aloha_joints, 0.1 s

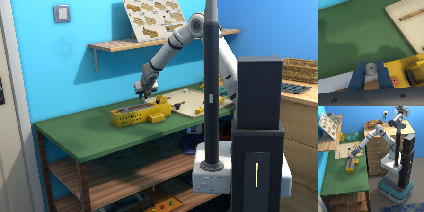R joints -60 28 105 -71 22 -87, 459 520 110, 61 33 -72, 48 -88 1, 19. Torso joints 388. Base. Camera -1305 112 624, 94 17 -30, 17 -98 -5
[-1.040, 0.485, 1.832, -1.247, 0.390, -1.519, 0.18, 0.388, 0.000, 0.000, 0.000]

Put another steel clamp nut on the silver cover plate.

[-1.040, 0.487, 1.833, -1.257, 0.387, -1.508, 0.00, 0.388, 0.000, 0.000, 0.000]
